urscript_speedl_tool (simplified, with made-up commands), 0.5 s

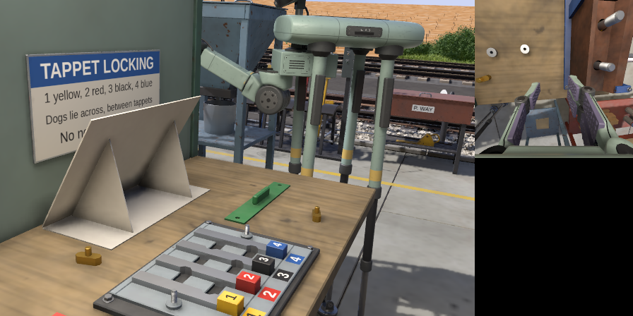R -485 220 1585, -15 99 -2, -89 -13 44, 48. Base. Camera 453, 2 28 96, 100 -5 0

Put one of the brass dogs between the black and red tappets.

speedl(in_tool([0.000, 0.000, 0.000, 0.00, 0.00, 0.00]), a=5)
rq_move(153)
set_base([0.067, -0.025, 0.070])
